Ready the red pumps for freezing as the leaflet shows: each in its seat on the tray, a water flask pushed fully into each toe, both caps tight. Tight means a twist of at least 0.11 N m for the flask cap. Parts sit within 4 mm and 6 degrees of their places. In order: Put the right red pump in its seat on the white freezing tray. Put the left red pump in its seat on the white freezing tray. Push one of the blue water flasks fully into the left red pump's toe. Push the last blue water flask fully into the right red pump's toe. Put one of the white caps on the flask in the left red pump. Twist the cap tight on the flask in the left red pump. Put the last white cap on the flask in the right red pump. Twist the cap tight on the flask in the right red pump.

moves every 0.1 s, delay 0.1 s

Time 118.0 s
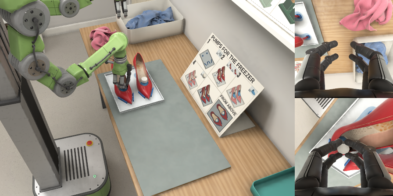C546 R468739506500600500537500593012t519486646i518513646m482513646r482486647e414686452 L464694597500600500477500597029t518522647i518478647m482478647r482522646e405659556

Rt499493501i500509501m500509501r500493500
Rt500497500i500504500m500504500r500497500
Ri500501500m500501500
Rt500501500i500499500m500499500
Rr500501500
hold
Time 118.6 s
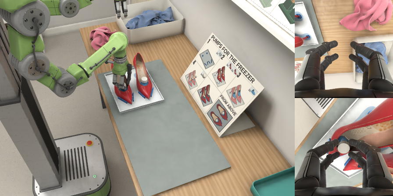C546 R468739506500600500537500593020t518482647i518518647m482518646r482482646e414686452 L464694597500600500477500597029t518522647i518478647m482478647r482522646e405659556

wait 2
R499497499500487500500
R499495499500473500500
R499494499500459500500
R499495499500451500500
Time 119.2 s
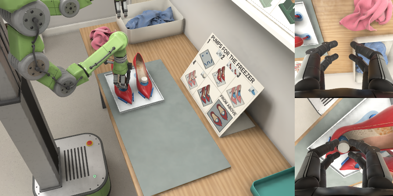C546 R469738506500600500513500599020t518482647i518518647m482518646r482482646e414685452 L464694597500600500477500597029t518522647i518478647m482478647r482522646e405659556

R499497499500447500500
R499499499500446500500
R499500499500446500500
R500499500501446500500
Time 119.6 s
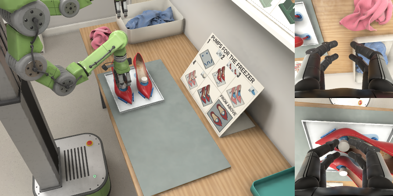C546 R468737506500600500435500576020t518482647i518518647m482518646r482482646e414683451 L464694597500600500477500597029t518522647i518478647m482478647r482522646e405659556

R499500499501445500500
R499500499500445499500
R499500499500446499500
R499499499500446499500
